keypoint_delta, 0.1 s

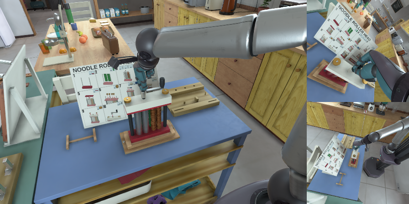R -46 369 568, 9 99 6, -34 -3 94, 0, tips 14 43 124, 23 50 125, 7 51 125, -10 40 62, -21 40 56. Base. Camera 645, -2 61 79, 100 3 0

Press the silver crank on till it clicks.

R501518500502499493499499502t502513494i499493497m499492496r500501498l500500499 B500500500
